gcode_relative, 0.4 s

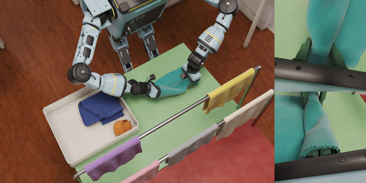R 464 -88 829, 31 80 -52, 90 -6 43, 3. L 472 54 808, 1 -17 -99, -100 1 -1, 43. Base. Camera 1150 -612 2372, -44 22 -87, 51 86 -4

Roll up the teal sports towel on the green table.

T1 G91 G1 X0.0 Y0.0 Z0.0 A0.0 B0.0 C0.0 S3.3
T2 G91 G1 X-0.3 Y-0.1 Z4.2 A0.1 B0.5 C-0.1 S32.6
